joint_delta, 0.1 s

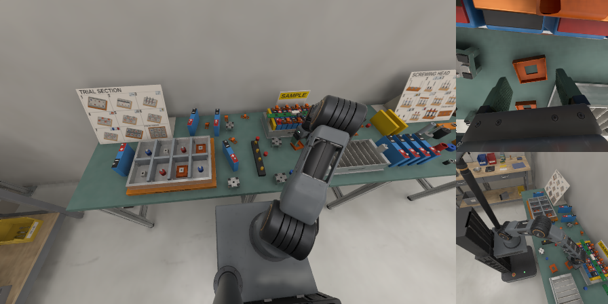R joints 33 49 83 0 47 -48, 509 -291 55, 0 -1 -100, 27 -96 1, 77. Torso joints 522. Base. Head -5 56. Camera 11 160 718, 56 -5 -83, -9 -100 0

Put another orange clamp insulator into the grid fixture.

R500503502500495500500 B500500500 E500499
